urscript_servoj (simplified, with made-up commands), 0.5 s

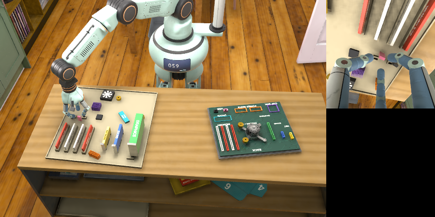R joints 39 59 55 3 63 62, 519 -423 76, 1 0 -100, -22 -97 -1, 35, tips 0 -26 146, 22 12 146, -22 13 147. Torso joints 320. Base. Camera 1474 85 1176, -67 -9 -74, -8 100 -4
servoj([0.6832, 1.0299, 0.9525, 0.0595, 1.1021, 1.0862])
rq_move(192)
set_thumb([0.000, -0.026, 0.146])
set_index([0.022, 0.012, 0.146])
set_middle([-0.022, 0.013, 0.147])
set_torso([0.320])
set_base([0.000, 0.000, 0.0000])

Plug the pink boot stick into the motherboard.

servoj([0.6808, 1.0454, 0.9521, 0.0501, 1.0887, 1.0924])
rq_move(208)
set_thumb([0.000, -0.022, 0.147])
set_index([0.018, 0.010, 0.146])
set_middle([-0.018, 0.010, 0.147])
